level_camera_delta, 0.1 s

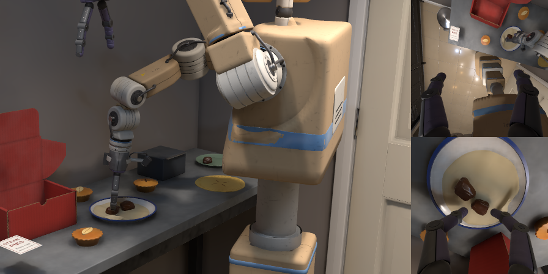R -229 643 1701, -11 99 -2, 9 0 -100, 43, tips 0 -30 146, 0 29 147. L -233 189 1447, -1 100 1, 30 0 95, 126, tips 0 75 146, 0 -74 147. Base. Camera 681, 1 26 97, 100 -3 0

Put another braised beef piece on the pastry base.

R514469522500503501515t500492500i500507500 L500500500500500500500 B500500500
